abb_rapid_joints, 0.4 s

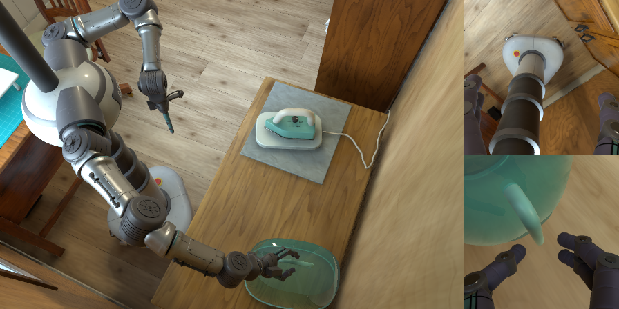R joints 111 73 28 43 7 -31 -129, 390 -582 251, 82 -11 -56, 44 74 50, 24, tips 0 -18 96, 8 17 96, -8 17 97. L joints 105 2 74 111 99 70 16, 222 -43 222, 0 0 -100, 0 -100 0, 83, tips 0 50 96, 8 -49 97, -8 -49 97. Torso joints 368. Camera 243 -719 1199, 11 44 -89, 93 -35 -6
T_ROB_R: MoveAbsJ [110.9,73.4,28.5,43.4,6.7,-31.1,-129.2], vmax, fine, tool0;
T_ROB_R: g_MoveTo 23.6;
T_ROB_R: Set_thumb [0.0,-17.7,95.7];
T_ROB_R: Set_index [7.6,17.2,96.4];
T_ROB_R: Set_middle [-7.6,17.4,96.8];
T_ROB_L: MoveAbsJ [104.9,1.6,73.9,111.0,99.0,70.4,15.8], vmax, fine, tool0;
T_ROB_L: g_MoveTo 83.2;
T_ROB_L: Set_thumb [0.0,50.0,96.0];
T_ROB_L: Set_index [7.6,-49.3,96.7];
T_ROB_L: Set_middle [-7.6,-49.3,96.7];
Set_torso [367.8];

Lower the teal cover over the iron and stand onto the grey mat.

T_ROB_R: MoveAbsJ [100.1,70.2,34.4,38.5,13.9,-31.9,-133.1], vmax, fine, tool0;
T_ROB_R: g_MoveTo 24.0;
T_ROB_R: Set_thumb [0.0,-17.9,95.8];
T_ROB_R: Set_index [7.6,17.4,96.5];
T_ROB_R: Set_middle [-7.6,16.8,96.2];
